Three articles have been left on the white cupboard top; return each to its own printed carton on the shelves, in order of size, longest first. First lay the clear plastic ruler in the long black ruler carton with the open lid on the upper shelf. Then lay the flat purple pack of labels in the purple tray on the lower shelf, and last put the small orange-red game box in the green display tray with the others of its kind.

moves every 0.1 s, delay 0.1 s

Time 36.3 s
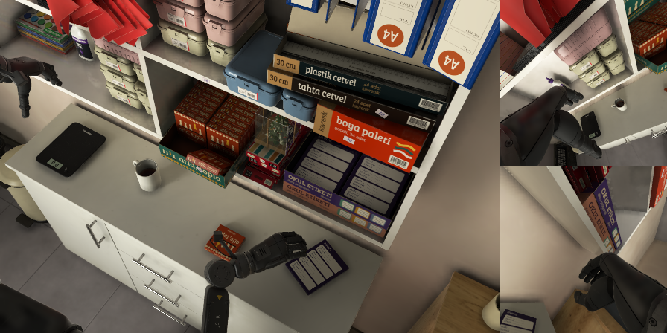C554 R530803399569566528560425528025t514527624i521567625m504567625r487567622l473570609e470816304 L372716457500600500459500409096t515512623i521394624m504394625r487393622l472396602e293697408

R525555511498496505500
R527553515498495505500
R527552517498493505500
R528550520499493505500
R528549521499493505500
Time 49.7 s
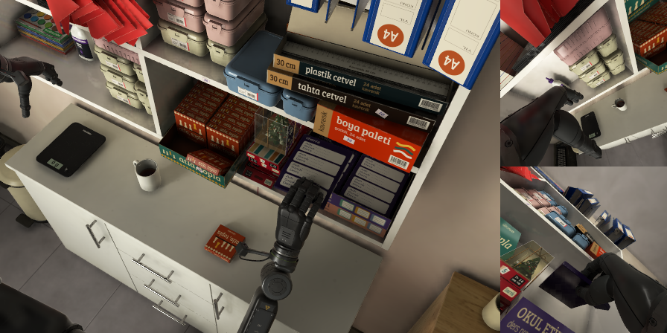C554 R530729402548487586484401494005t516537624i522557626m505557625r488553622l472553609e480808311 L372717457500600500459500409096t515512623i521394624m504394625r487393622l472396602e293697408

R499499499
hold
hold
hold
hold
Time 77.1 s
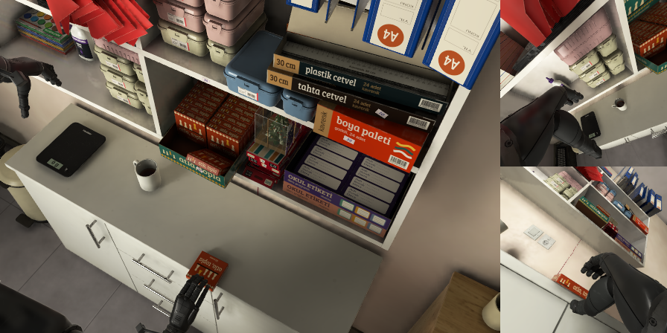C554 R458864397545524586511403522056t515510625i521581625m504582625r488582622l472583609e449826296 L372716457500600500459500409096t515512623i521394624m504394625r487393622l472396602e293697408

R505505510507500496500t500504500i500495500m500495500r500495500l500496500
R506503511506500497500t500504500i500495500m500495500r500495500l500496500
R506502510505500498500t500504500i500495500m500495500r500495500l500496500
R505501509i500495500m500495500r500495500l500496500
R504501506502500499500t500504500m500496500l500496500
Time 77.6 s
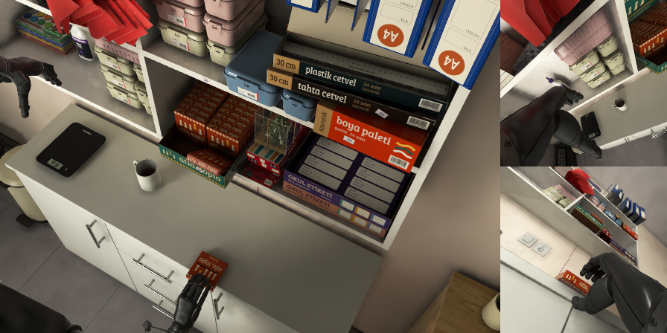C554 R460866402546512588506401511041t515518625i521573625m504574625r488574622l472577609e446827308 L372716457500600500459500409096t515512623i521394624m504394625r487393622l472396602e293697408

R503500503t500502500i500499500m500499500
R501500501t500509498i500496499m500498499
Rt500502500i500499500m500499500
Rt500507499i500496500m500498500r500494500l500494500
Rt501511498i500494499m500496500r500493500
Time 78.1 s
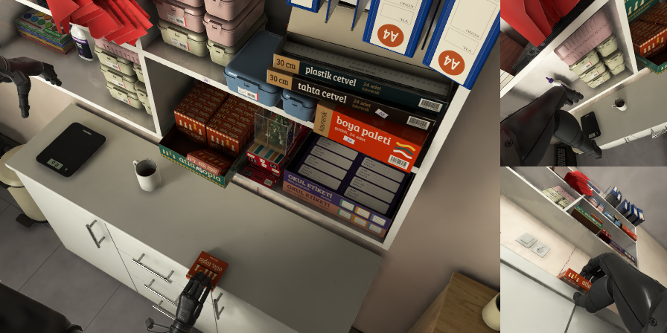C554 R460866403546511588505401510030t515525624i521569625m504571625r488572622l472573609e446827310 L372716457500600500459500409096t515512623i521394624m504394625r487393622l472396602e293697408

Rt502519494i500489497m500493498r500493500l500494500
Rt501517495i500490497m500493498r500495500l500496500
Ri500491498m500495499l500496500
Rr500496499
Rt501513497i499490498m500497500l500498500
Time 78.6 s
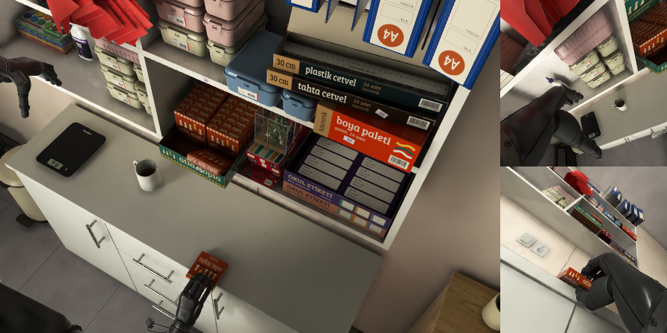C554 R460866404546511588505401510015t516534622i521564624m504565624r488564622l472564609e446827310 L372716457500600500459500409096t515512623i521394624m504394625r487393622l472396602e293697408

Rt501514495m500496499l500498500
Rt501515495i499490497m500496499l500498500
R501499500t501516495i500489497m500495499l500498500
R501497499
R500493499499501501500i500488497l500498500
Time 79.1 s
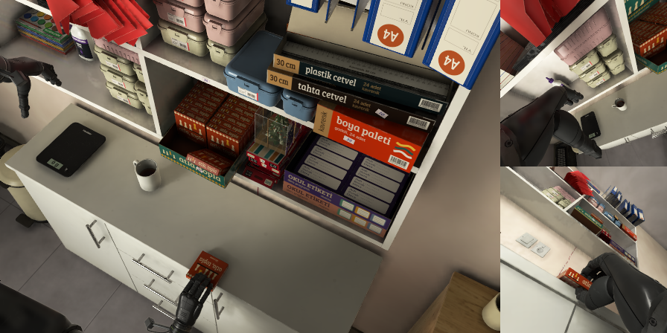C554 R460866403546511588505401510014t516534623i521563625m504563625r488563622l472562610e446827309 L372716457500600500459500409096t515512623i521394624m504394625r487393622l472396602e293697408

R500488498497501502500
R499482497495500503500
R499477495494500503500
R498475495494500503500
R498476496495500503500
